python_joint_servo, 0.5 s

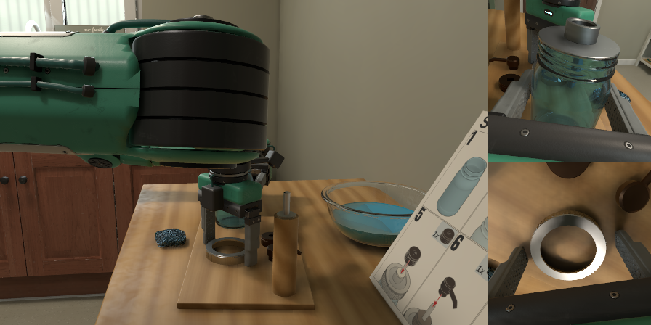R joints 91 37 -103 105 -92 78 50, 561 -152 25, 0 0 -100, 30 -95 0, 99. L joints 61 12 -58 50 136 -97 88, 626 -19 86, -61 -79 -11, -79 61 0, 76. Torso joints 529. Base. Camera 295 -799 343, 40 89 -24, 91 -41 1
right.servo_j([1.597, 0.654, -1.796, 1.830, -1.611, 1.361, 0.874])
right.gripper.move(0.099)
left.servo_j([1.067, 0.209, -1.007, 0.875, 2.377, -1.700, 1.540])
left.gripper.move(0.076)
torso.move(0.529)
base.move(0.000, 0.000, 0.000)

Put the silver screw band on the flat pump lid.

right.servo_j([1.597, 0.653, -1.796, 1.829, -1.608, 1.361, 0.873])
right.gripper.move(0.044)
left.servo_j([1.066, 0.210, -1.008, 0.876, 2.373, -1.699, 1.537])
left.gripper.move(0.066)
